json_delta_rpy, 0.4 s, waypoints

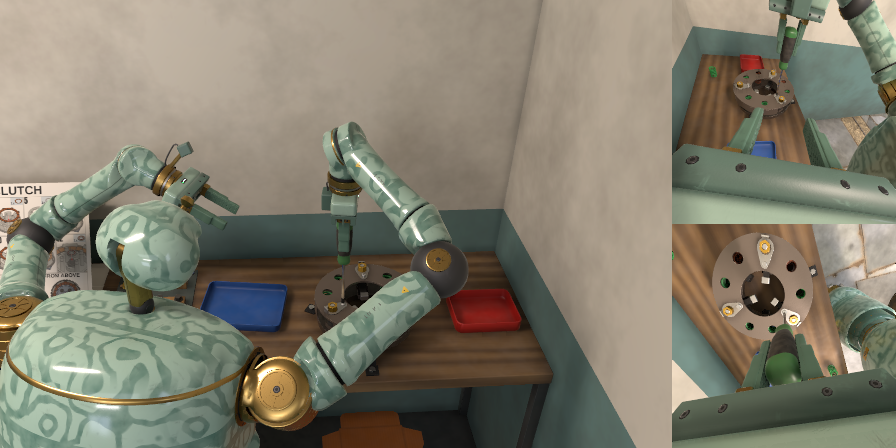R 502 -236 266, 2 0 -100, -98 -19 -2, 29. L 488 11 286, 0 -91 -42, -100 0 -1, 52. Base. Camera -514 -491 991, 81 22 -55, 27 -96 2

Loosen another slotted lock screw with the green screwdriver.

{"right": {"position": {"x": 2.3, "y": 0.9, "z": -2.3}, "rotation": {"roll": -0.3, "pitch": 0.5, "yaw": 5.7}, "grip": 0.17}, "left": {"position": {"x": 0.1, "y": 0.2, "z": 0.1}}, "base": {"forward": -0.1, "left": -0.1, "turn_left": 0.0}}
